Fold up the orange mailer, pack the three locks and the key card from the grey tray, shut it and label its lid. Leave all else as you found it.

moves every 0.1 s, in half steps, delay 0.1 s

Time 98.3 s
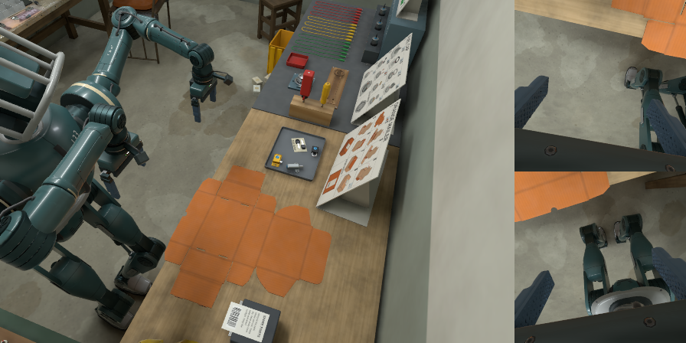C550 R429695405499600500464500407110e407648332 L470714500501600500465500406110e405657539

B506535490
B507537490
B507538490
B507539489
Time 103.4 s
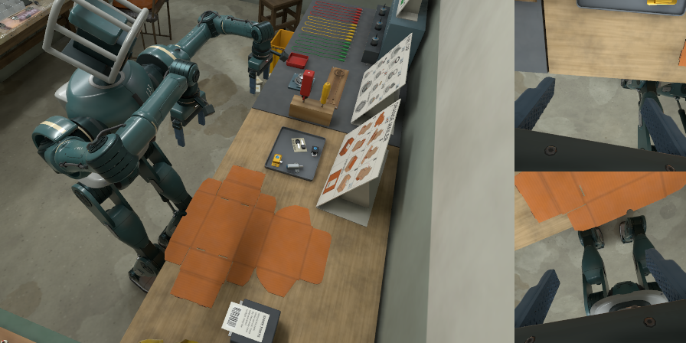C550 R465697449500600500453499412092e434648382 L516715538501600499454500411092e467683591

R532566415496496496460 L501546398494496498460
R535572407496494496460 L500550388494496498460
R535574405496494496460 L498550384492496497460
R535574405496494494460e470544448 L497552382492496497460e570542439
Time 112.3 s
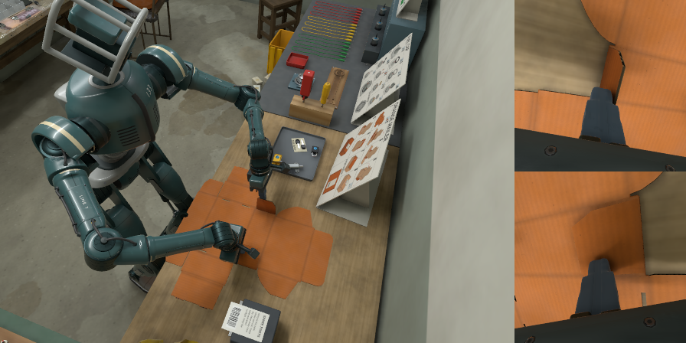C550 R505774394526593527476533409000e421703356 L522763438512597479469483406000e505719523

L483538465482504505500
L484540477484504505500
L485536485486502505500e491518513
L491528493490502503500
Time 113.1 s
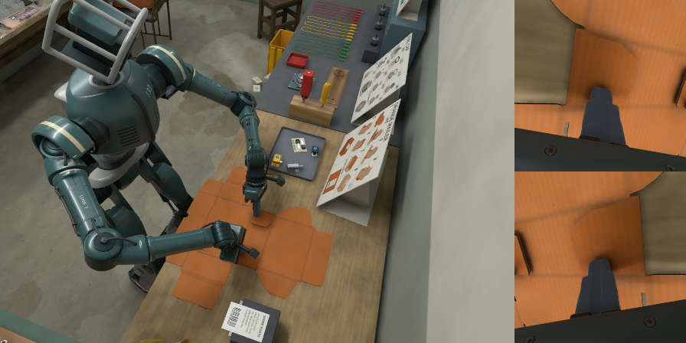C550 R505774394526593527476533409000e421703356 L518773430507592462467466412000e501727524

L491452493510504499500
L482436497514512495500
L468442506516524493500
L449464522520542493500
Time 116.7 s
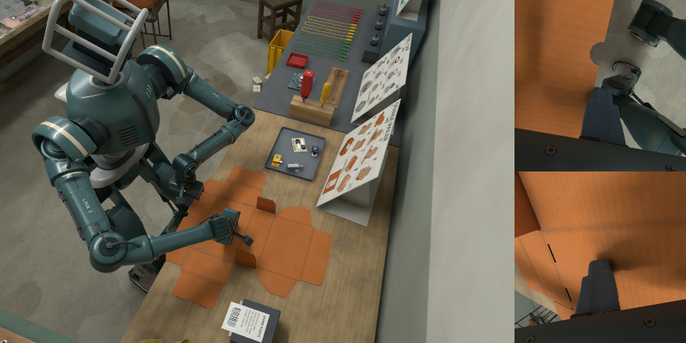C550 R498775419519581555475558423000e421711359 L455777442497600501405497531000e500725502

L514490495495500488500
L512484493493500482500
L512482493490498475500
L512480493488498467500
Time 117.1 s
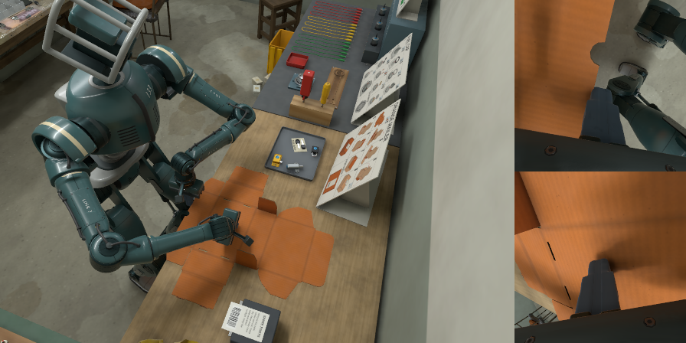C550 R498775419519581555475558423000e421711359 L457775441503600499405504531000e500723501

L514476493487500463500
L518472493487500463500e501462458
L521470490487500463500e502446452
L527470488485500461500e502438452
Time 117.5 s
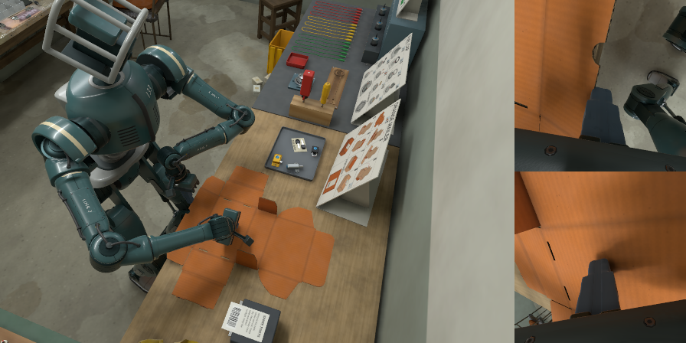C550 R498775419520581555475558423000e421711359 L458770441527596491409528530000e500719494

L533470486485500461500e499438452
L543472485487498463500e499436458
L551476482488498467500e498436466
L557484482490500471500e496438474
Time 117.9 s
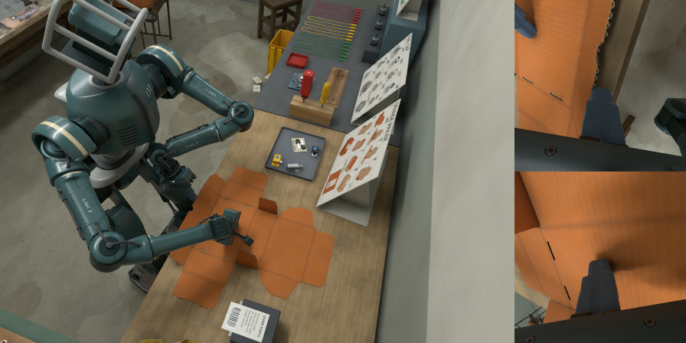C550 R498775419520581555475558423000e421711359 L462765439548586484418551527000e500706484

L557490482492500475500e499444482
L561502480495500480500e502460494
L559510480495500486500
L553516482
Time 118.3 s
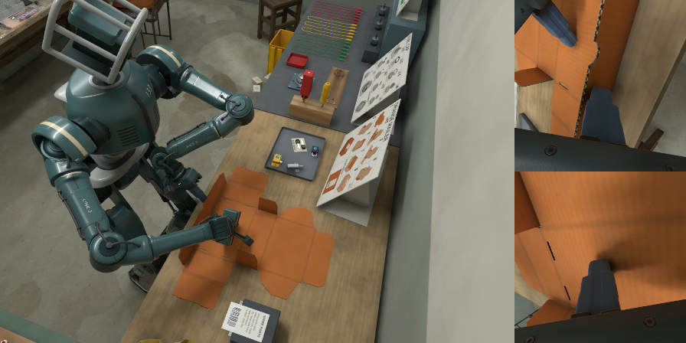C550 R498775419520581555475558423000e421711359 L473761436564574479430568523000e500695481

L545522487
L537524489
L526522494
L514516497
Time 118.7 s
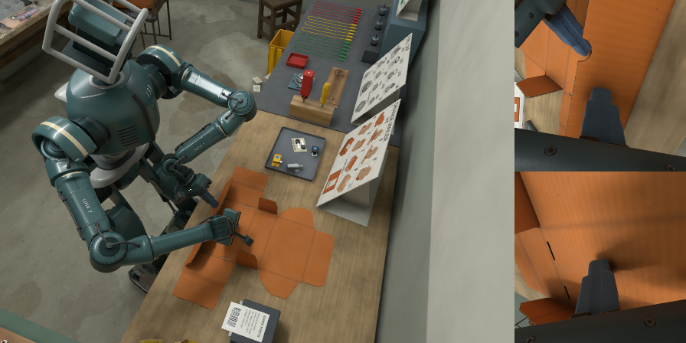C550 R498775419520581555475558423000e421711359 L483765432567570477433571522000e502695484

hold
hold
hold
L477488512505500510500
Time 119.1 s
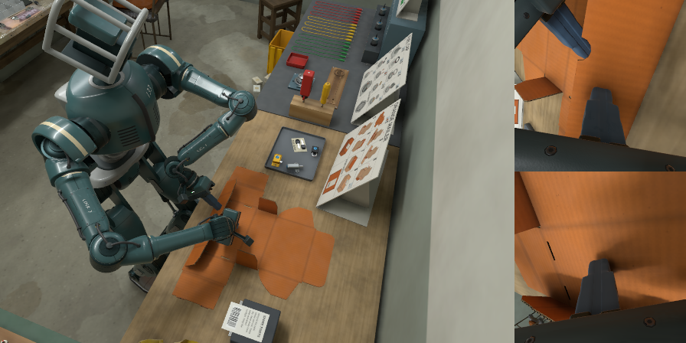C550 R498775419520581555475558423000e421711359 L485766432568570477433571522000e502695484

R494510502498498504520 L450476526508500522540
R492492501496498504500 L435478543513502535540
R490472497492498507540 L430490561518502549540e521496547
R482466479479500510540 L434506581520500559540
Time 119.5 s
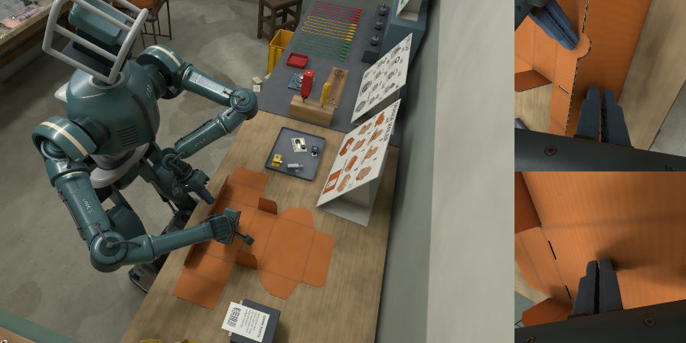C550 R498774419519582554475557422007e421710359 L476763437557580481424560526009e503694487

R475468466463502513534e514432493 L445518596520500561540
R461488459447502518500e524422502 L472528608520500555540
R453502457441500520500e529436512 L494530611517500547536
R455512461445500518500e527456516 L505526592513500535500
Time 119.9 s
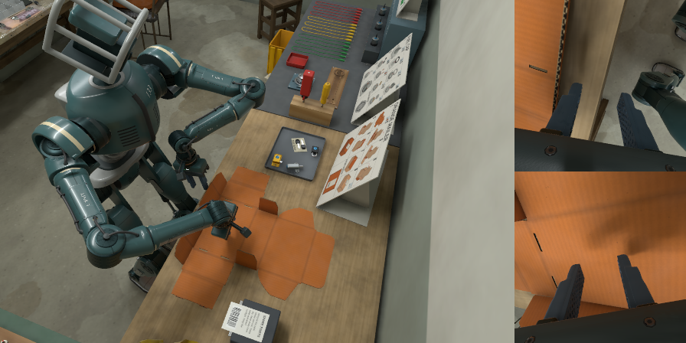C550 R493769413511594532470534411043e424698357 L465765456520598493407521532045e510696507

R464516469457500515500 L507518566508500525500
R477530482473500510500 L505512536
R489540493488500505500 L501504512502500504500
R496542498
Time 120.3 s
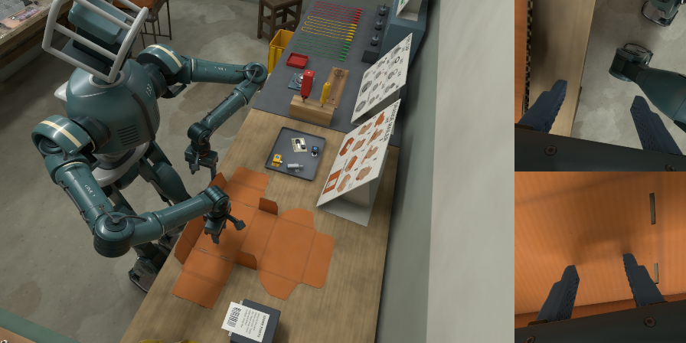C550 R485772406501600501468501405050e429692361 L466770470500600499405500532072e511697528

R500534500
R500526502
hold
hold
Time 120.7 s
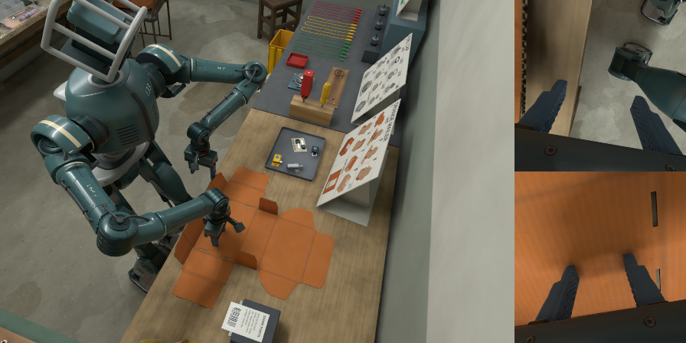C550 R485776406500600499468499405051e430694362 L466769471500600500405500532072e511697528

hold
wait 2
R500526502 L504500500
L506502500
hold
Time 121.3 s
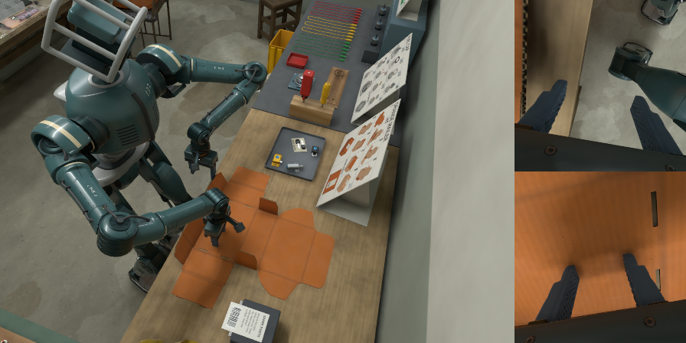C550 R485776406500600499468499405051e430694362 L466770471500600500405500532072e511697528

hold
hold
L530502494
L559502488500502500500
L569502479
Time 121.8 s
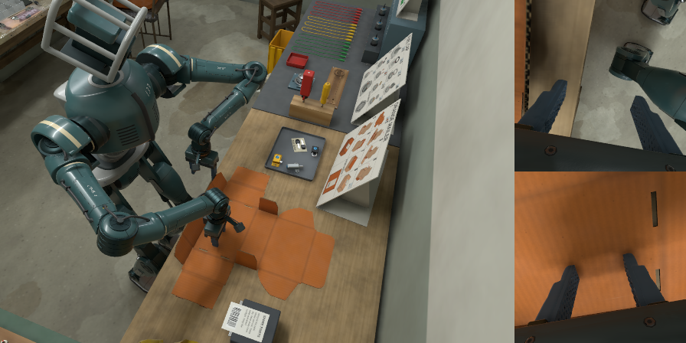C550 R485776406500600499468499405051e430694362 L468770470500600500405500532072e511696529

L562502469
L549502458
L538500447
L524500440498502502500
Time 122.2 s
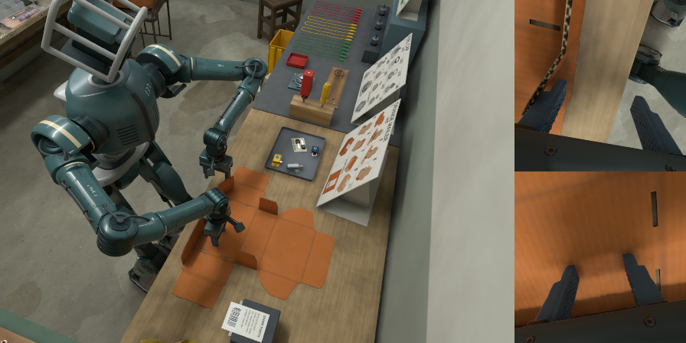C550 R485776406500600499468499405051e430694362 L481770465500600500406500533072e511695530

L511502437494502502500
L499502438488500505500
L496502440486500505491
L492500442486500505500
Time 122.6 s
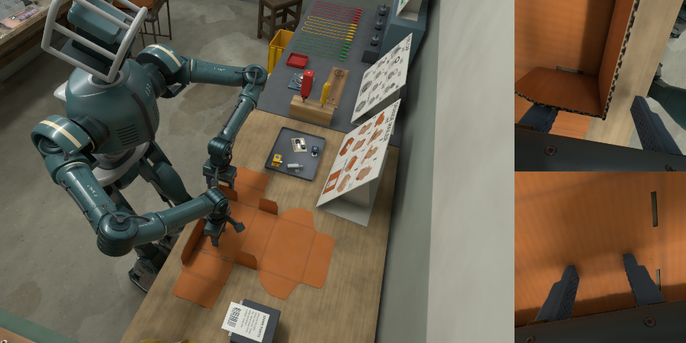C550 R485776406500600499468499405051e430694362 L484770454499600497406500534072e511696521

L486500447486500505482
L485502455484500505500
L485502463482500505481
L488502471482500505500
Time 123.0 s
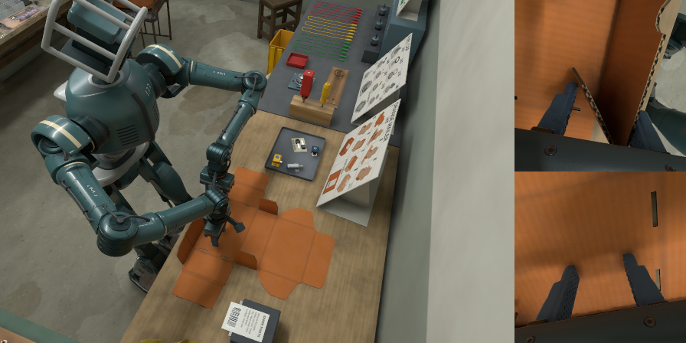C550 R485776406500600499468499405051e430694362 L481770442495599487406500533051e511699517

L492502476484500503470
L499502482486500499500e500504506
L501502488488500497500e500502506
L503502492e500502504
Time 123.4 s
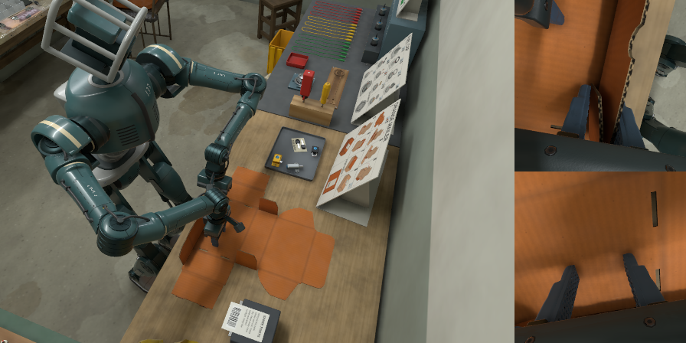C550 R485776406500600499468499405051e430694362 L478770436494596474406503533018e510701518

L496500496496502500500
hold
L496500498500502502494
L498502498500502502494
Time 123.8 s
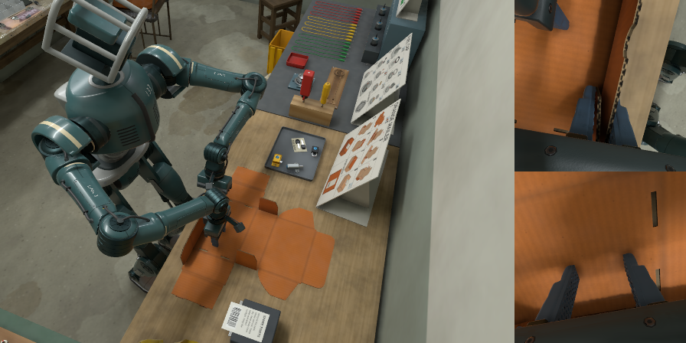C550 R485776406500600499468499405051e430694362 L479770436496595470406507533013e510702519

L496502498500502502494
hold
hold
hold
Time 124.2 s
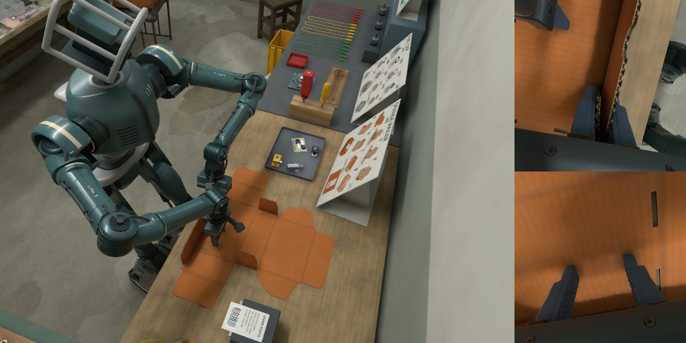C550 R485776406500600499468499405051e430694362 L479770436497595470406507532012e510702518

R500496502502500500460 L496504498
R500464500502500500460 L496506498
R502420500502502498460
R496392498502502498460e485440487 Le500502502
R483404489
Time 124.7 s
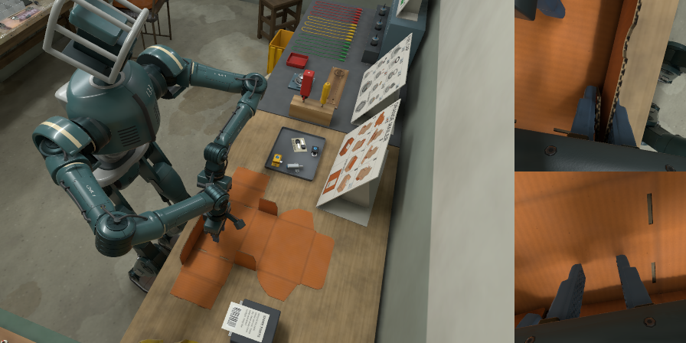C550 R485771406499600500468499405036e429690360 L479770435496595470406506533012e510702518

R464428477
R437458460
R414482448
R401494439
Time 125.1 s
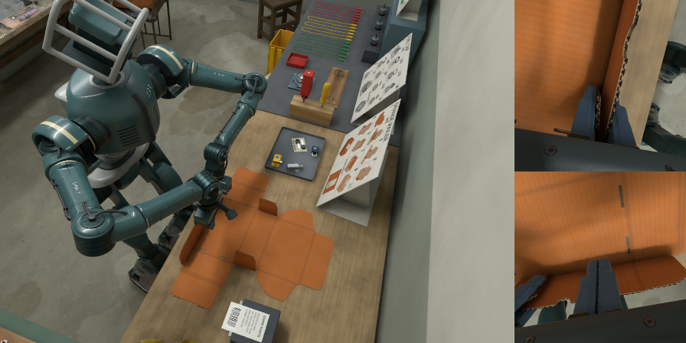C550 R477752402500600500467501406000e420681354 L479770435496595470406506533011e510702518

R401500439
R416512448e406502471
R437528460
R462558477
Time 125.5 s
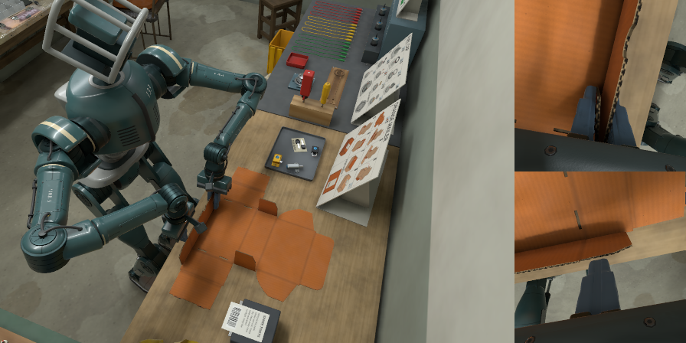C550 R459751391501600501467501406000e398681345 L479770435496595470406506533011e510702518

R481584489
R496582498
R500562500
R500534500
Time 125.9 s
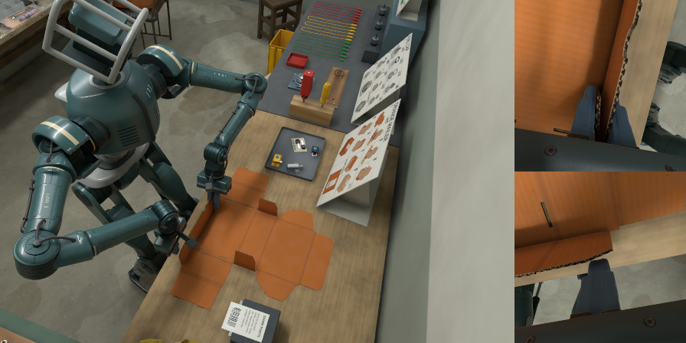C550 R452766386500600501467500406000e394687344 L479770435496595470406506533011e510702518

hold
hold
R502500500
R504500498
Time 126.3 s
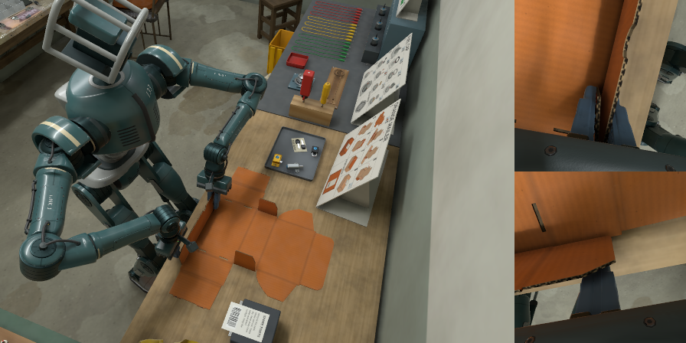C550 R452770386500600500467500406000e395689344 L479770435496595470406506533011e510702518

R515500491500502500500
R529500482500504500500
R545502481
R555502484
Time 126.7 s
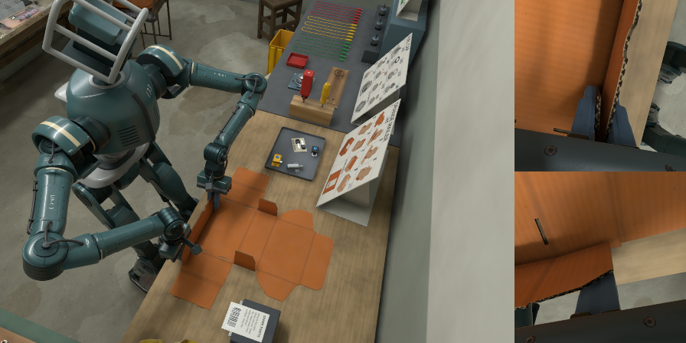C550 R456770384500600500465500406000e396689344 L479770435496595470406506533011e510702518

R562500495e551496514
R563500509
R560500524
R553500536
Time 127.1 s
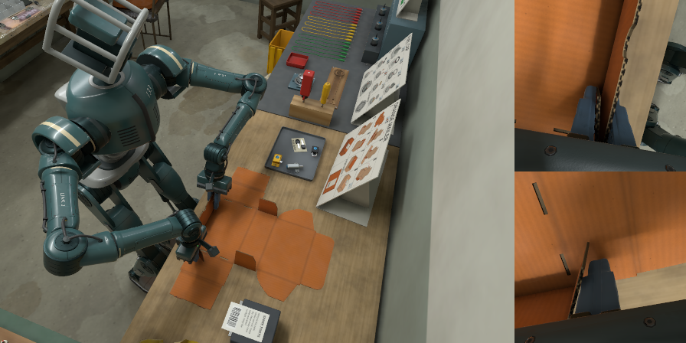C550 R469770384500600500465500406000e406689347 L479770435496595470406506533011e510702518

R539500545
R524500552
R508500556
R496500554
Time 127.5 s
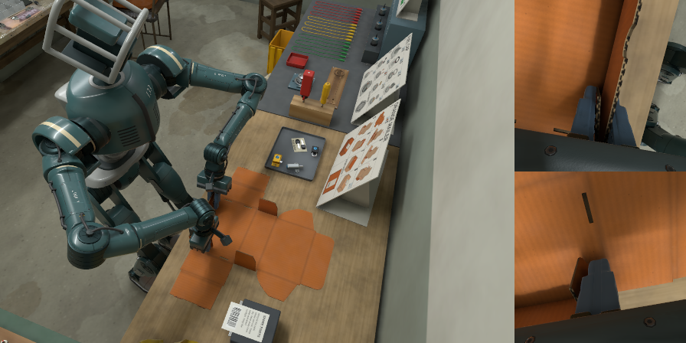C550 R476770394500600500465500406000e417690352 L479770435496595470406506533011e510702518

R487500547
R479500538
R476500528
R475502518
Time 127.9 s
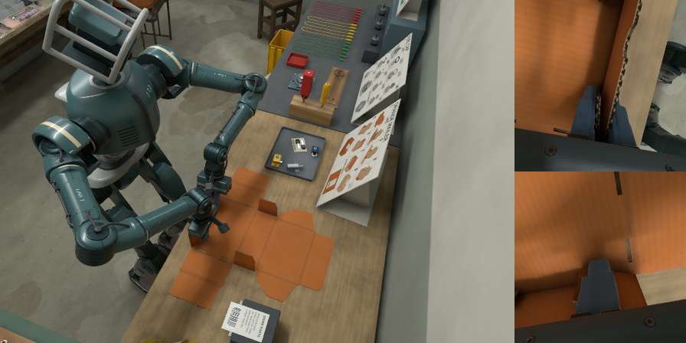C550 R473770403500600500465500406000e420691354 L479770435496595470406506533011e510702518

R485502509
R498500502
R524500504 L500506502502500502500
R549502506
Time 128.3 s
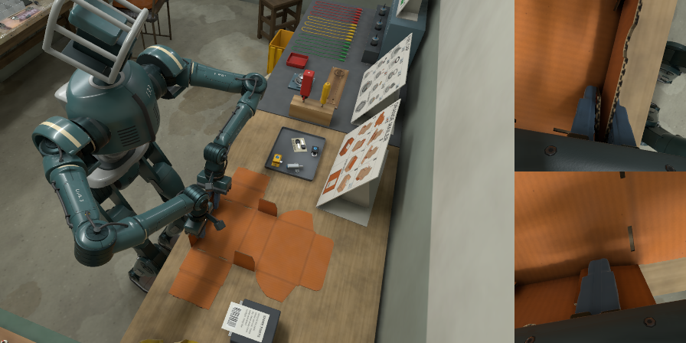C550 R470770405500600500465500406000e420691354 L479770435496595470406506533011e510702518

R559502508
R555502506500500500540
R536508501500500500540e523502518
R516516497500500500540e511504509
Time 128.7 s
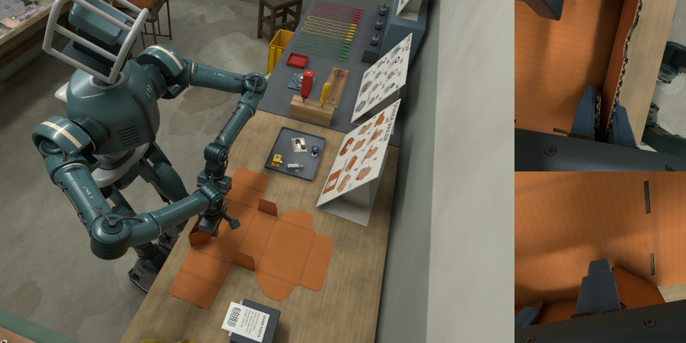C550 R482771407500600500465500406002e427692359 L479770435495595470406506533011e510702518

R504518496500500500540e504504504
R502516496500500500534
R502514498
R502516498
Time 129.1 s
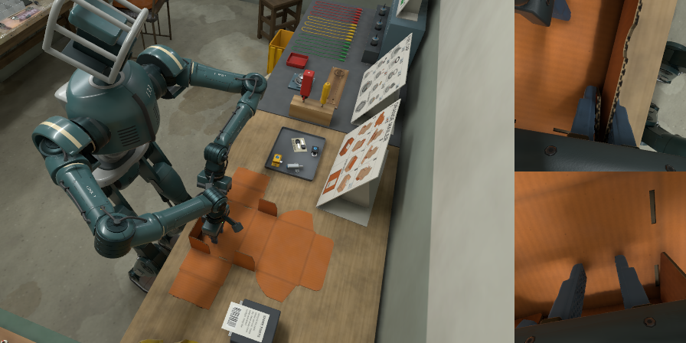C550 R483774406500600500465500406038e429693360 L479770435495595470406506533011e510702518

R500516500
R500514500
R500518500
R500522500
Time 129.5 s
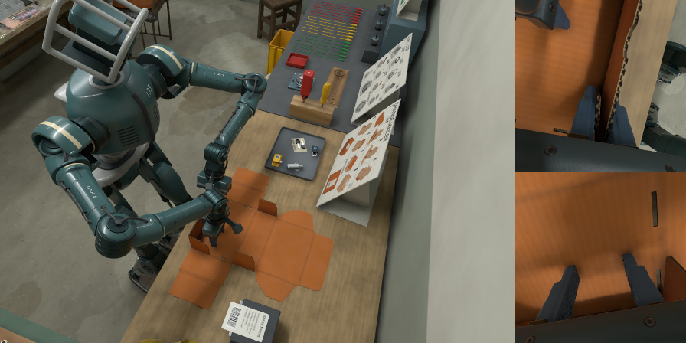C550 R483776406500600499465499406050e429694361 L479770435495595470406506533011e510702518

hold
hold
L505478508506502504529
L515450517512504505540
L532416524520504505540
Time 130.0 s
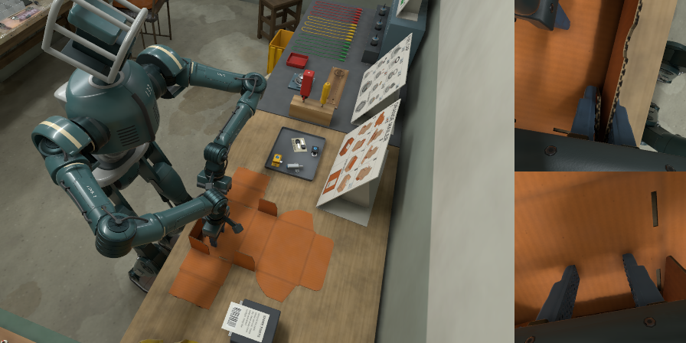C550 R484776406500600500465500406050e429694361 L479769436495596471406505534011e510701518

L552410524528502502540
R496522498 L571428515528502500540
Re496510498 L589456506524500498540e501460486
L604488494518500499540e499480482
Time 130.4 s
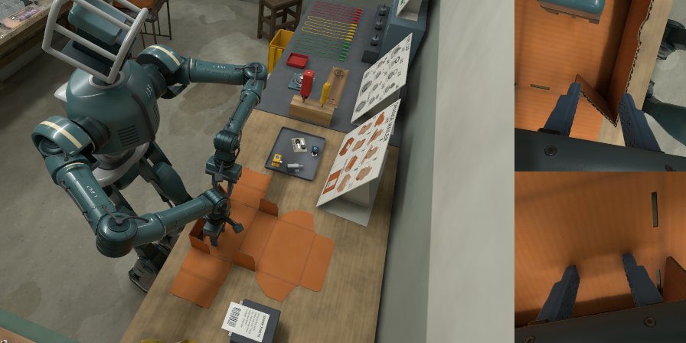C550 R484776406500600499465499406049e430694361 L489752440493599487407498536048e511690518

L613506484514500499540e498496472
L615516480512500497540e497508464
L611514480510500497534e495506458
L589514485508500497500
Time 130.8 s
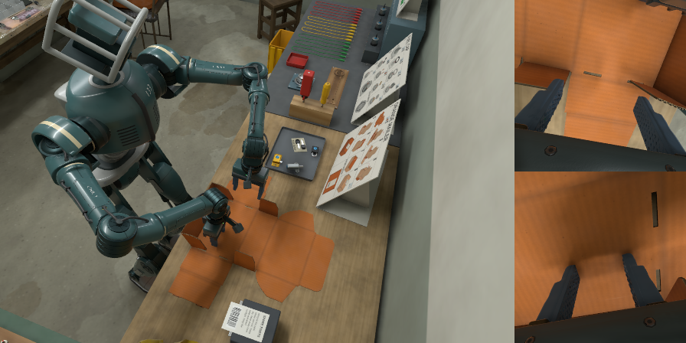C550 R484776406500600499465499406049e430694361 L511752438494600498407495535084e511688513

L565510489
L536506493502500498500
hold
hold
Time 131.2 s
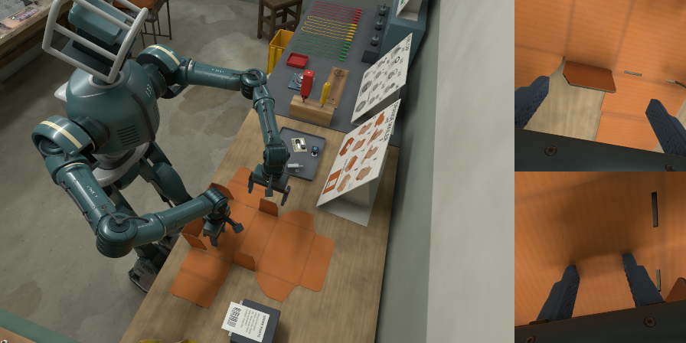C550 R484776406500600499465499406049e430694361 L525753436495600502407494535109e510689506

hold
hold
L502502498
L502504498
hold
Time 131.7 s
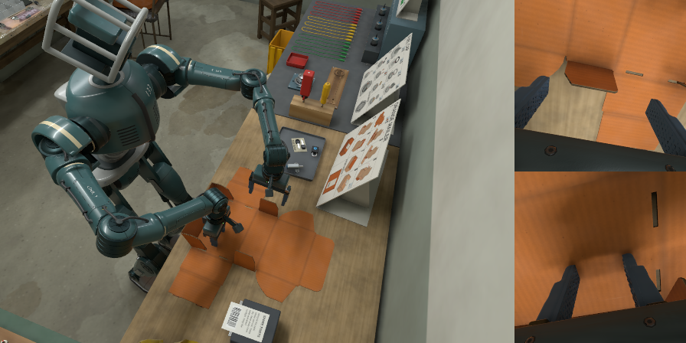C550 R484776406500600499465499406049e430694361 L525753435495600501407495535109e510689506

hold
hold
L504528496
L506556496500502500500
L506570496
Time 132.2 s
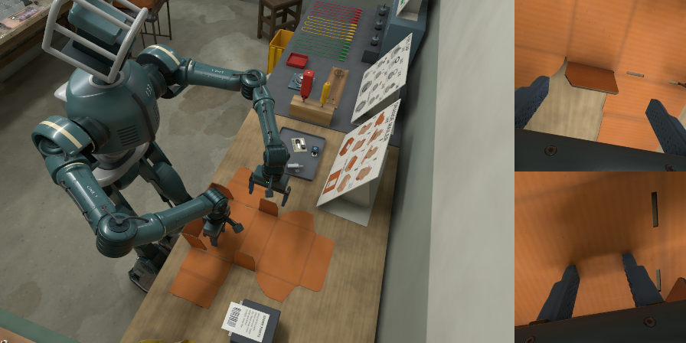C550 R484776406500600499465499406049e430694361 L526755435495600501407495535109e510690506

L504562496500502500500
L492538501
L482514507e503498510
L482496507
